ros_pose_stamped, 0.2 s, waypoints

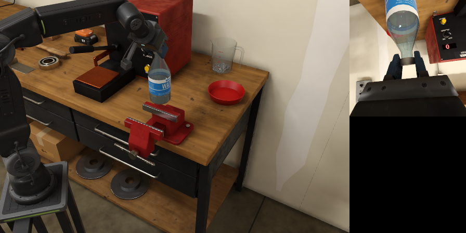R 434 175 336, 46 46 -76, -71 71 0, 31. Camera 277 -686 767, 19 76 -62, 97 -24 0
pose: {position: {x: 0.4345, y: 0.1751, z: 0.3364}, orientation: {x: -0.360, y: 0.867, z: 0.132, w: 0.318}}
gripper: {position: 0.0306}

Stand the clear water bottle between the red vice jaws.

pose: {position: {x: 0.4076, y: 0.1319, z: 0.3354}, orientation: {x: -0.360, y: 0.868, z: 0.132, w: 0.316}}
gripper: {position: 0.0174}
